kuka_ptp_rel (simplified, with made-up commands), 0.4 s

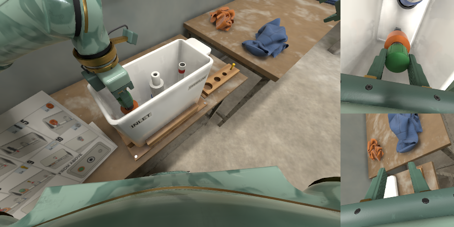R joints 76 81 -34 124 87 -107 -45, 535 -459 370, 75 -33 -57, -65 -48 -58, 41. L joints 100 34 -71 127 147 -133 -89, 390 113 231, 0 0 -100, -79 -61 0, 38. Torso joints 220. Base. Camera 183 -6 503, 47 -4 -88, -8 -100 0

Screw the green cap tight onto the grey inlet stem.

R: PTP_REL {A1 -0.06, A2 0.13, A3 0.02, A4 0.09, A5 0.00, A6 0.11, A7 0.02}
L: PTP_REL {A1 0.32, A2 -0.04, A3 -0.27, A4 -0.01, A5 0.09, A6 0.36, A7 0.04}
L: GRIP(28.4)
